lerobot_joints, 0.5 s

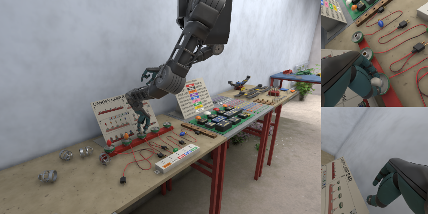R joints -60 23 7 135 -4 -2 22, 319 -273 327, 57 10 -81, 80 15 58, 16, tips 15 25 125, 15 69 126, 7 44 74, -10 40 66. L joints 26 9 -70 69 47 -70 -87, 344 -6 83, 26 22 -94, 71 61 34, 18, tips 14 -30 124, 24 -63 126, 5 -63 125, -10 -43 55. Torso joints 670. Base. Camera 268 1057 588, -4 -95 -32, -100 5 -2
{"right_j1.pos": -59.5, "right_j2.pos": 22.5, "right_j3.pos": 7.3, "right_j4.pos": 134.5, "right_j5.pos": -3.6, "right_j6.pos": -2.4, "right_j7.pos": 21.6, "right_grip.pos": 17, "right_thumb_x.pos": 14.9, "right_thumb_y.pos": 24.9, "right_thumb_z.pos": 124.6, "right_index_x.pos": 15.0, "right_index_y.pos": 68.7, "right_index_z.pos": 125.6, "right_middle_x.pos": 6.7, "right_middle_y.pos": 43.6, "right_middle_z.pos": 73.9, "right_ring_x.pos": -10.0, "right_ring_y.pos": 40.3, "right_ring_z.pos": 66.2, "left_j1.pos": 25.8, "left_j2.pos": 9.4, "left_j3.pos": -69.9, "left_j4.pos": 69.0, "left_j5.pos": 46.7, "left_j6.pos": -70.3, "left_j7.pos": -87.3, "left_grip.pos": 19, "left_thumb_x.pos": 14.1, "left_thumb_y.pos": -30.2, "left_thumb_z.pos": 124.3, "left_index_x.pos": 23.9, "left_index_y.pos": -62.9, "left_index_z.pos": 125.7, "left_middle_x.pos": 5.5, "left_middle_y.pos": -63.3, "left_middle_z.pos": 125.4, "left_ring_x.pos": -9.9, "left_ring_y.pos": -42.9, "left_ring_z.pos": 55.3, "t1.pos": 670.1, "forward.pos": 0.0, "left.pos": 0.0, "turn_left.pos": 0.0}

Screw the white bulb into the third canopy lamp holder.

{"right_j1.pos": -59.6, "right_j2.pos": 22.4, "right_j3.pos": 7.2, "right_j4.pos": 134.5, "right_j5.pos": -3.7, "right_j6.pos": -2.4, "right_j7.pos": 21.6, "right_grip.pos": 17, "right_thumb_x.pos": 14.9, "right_thumb_y.pos": 24.5, "right_thumb_z.pos": 124.3, "right_index_x.pos": 15.0, "right_index_y.pos": 68.4, "right_index_z.pos": 125.1, "right_middle_x.pos": 6.6, "right_middle_y.pos": 43.6, "right_middle_z.pos": 73.7, "right_ring_x.pos": -10.0, "right_ring_y.pos": 40.3, "right_ring_z.pos": 66.3, "left_j1.pos": 34.7, "left_j2.pos": 7.0, "left_j3.pos": -85.4, "left_j4.pos": 65.9, "left_j5.pos": 51.2, "left_j6.pos": -80.4, "left_j7.pos": -137.8, "left_grip.pos": 3, "left_thumb_x.pos": 17.7, "left_thumb_y.pos": -50.8, "left_thumb_z.pos": 117.5, "left_index_x.pos": 22.2, "left_index_y.pos": -52.5, "left_index_z.pos": 122.6, "left_middle_x.pos": 5.4, "left_middle_y.pos": -53.8, "left_middle_z.pos": 121.4, "left_ring_x.pos": -9.8, "left_ring_y.pos": -42.1, "left_ring_z.pos": 55.7, "t1.pos": 670.3, "forward.pos": 0.1, "left.pos": 0.1, "turn_left.pos": 0.0}
